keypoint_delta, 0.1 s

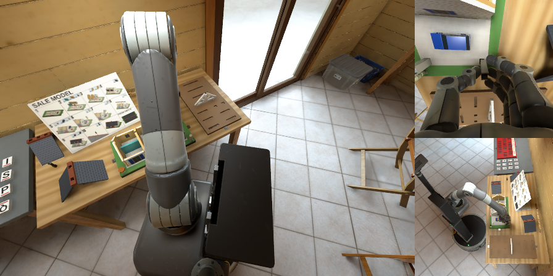R -209 734 657, -6 99 8, -50 -10 86, 11, tips 0 -17 177, 30 13 178, 0 17 179, -30 13 178. Base. Head -80 57. Camera 811, 0 83 55, 100 0 0

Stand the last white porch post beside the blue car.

R499502501497499507508502489t500501500i500500500m500497499r500500500 B500500500
